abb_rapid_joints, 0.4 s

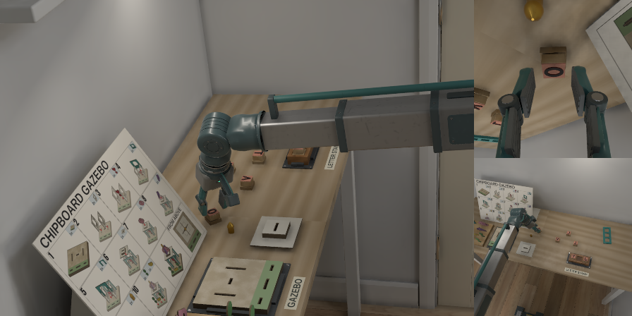R joints -1 85 156 135 -16 -72 53, 851 -43 850, 23 -26 -94, 75 66 0, 38. Torso joints 638. Base. Camera 308 1369 1805, 28 -83 -49, -96 -25 -11
MoveAbsJ [-1.2,85.0,156.0,134.8,-16.3,-72.1,53.0], vmax, fine, tool0;
g_MoveTo 37.9;
Set_torso [638.2];
Set_base [0.0,0.0,0.0];

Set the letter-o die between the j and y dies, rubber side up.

MoveAbsJ [-0.9,83.6,159.4,138.4,-16.4,-70.7,53.4], vmax, fine, tool0;
